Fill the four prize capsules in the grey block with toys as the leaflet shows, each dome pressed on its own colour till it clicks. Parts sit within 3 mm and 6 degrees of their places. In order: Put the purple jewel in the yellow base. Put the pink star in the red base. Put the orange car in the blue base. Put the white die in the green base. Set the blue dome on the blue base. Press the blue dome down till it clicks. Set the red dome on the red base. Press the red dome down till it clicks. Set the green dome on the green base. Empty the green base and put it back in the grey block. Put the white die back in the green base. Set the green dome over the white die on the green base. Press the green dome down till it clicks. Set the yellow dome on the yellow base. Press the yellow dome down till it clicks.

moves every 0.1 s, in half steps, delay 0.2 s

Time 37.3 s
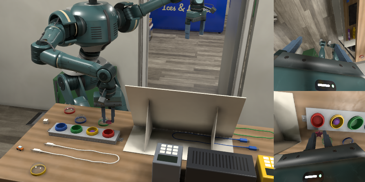C526 R474664508500600501400500492024e405598537 L578602621500600499427500431110e560560694

R499512484
R501506494
hold
hold
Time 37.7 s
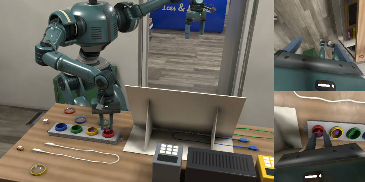C526 R473666500500600501400500492024e409600537 L578602621500600499427499431110e560560694

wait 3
R502508503500498500500
R503516505
R503518505498498501500
R501514502
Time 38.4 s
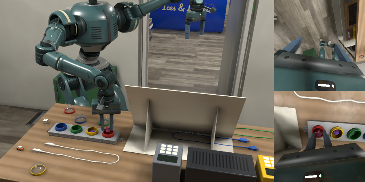C526 R474667500500600500400500492024e409600537 L578602621500600499427499431110e560560693

R500508500
R500502500500500500516
R500500500
hold
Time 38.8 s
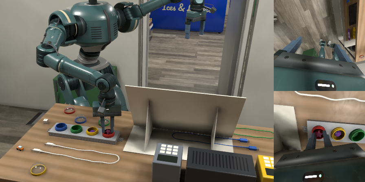C526 R474670501500600500400500491024e410602538 L578602621500600499427499431110e560560693

hold
R500498500
R500484500
R500470500
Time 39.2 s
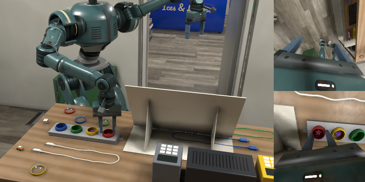C526 R474670501500600500400500491040e410602538 L578602621500600499427499431110e560560693

R500468500
R500474500
R500484500
R500494500
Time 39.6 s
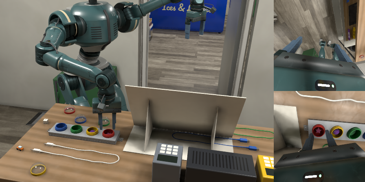C526 R474666501500600500400500491040e409600537 L578602622500600499427499431110e560560693

hold
hold
hold
R479500494502498499482e484492498
R455500489502492499500
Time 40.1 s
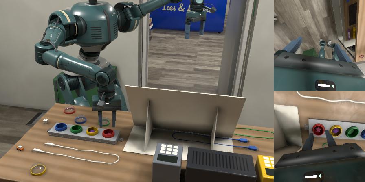C526 R474664501500600500400500491040e409599537 L578602621500600499427499431110e560560693

R420498481500480500500
R394498477500468500500
R377500474500458500500
R373500471500448500500
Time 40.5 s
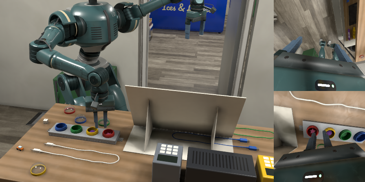C526 R465663499500600500401500483022e401598537 L578602621500600499427499431110e560561693

R369500469500442500500
R370498471502440499500
R367500470503440501500
R370500471501442502500
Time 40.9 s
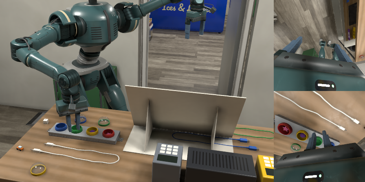C526 R438663493500600499413500450022e381597541 L578602621500600499427499431110e560561693

R371502473501448502500
R376502472500454500500
R394506477500468500500
R413512481500480500500
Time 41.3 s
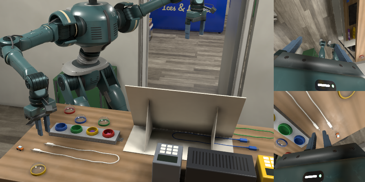C526 R410663486500600500441500419022e368596547 L578602621500600499427499431110e560561693

R443516487
R468518492
R486512497
R496506498
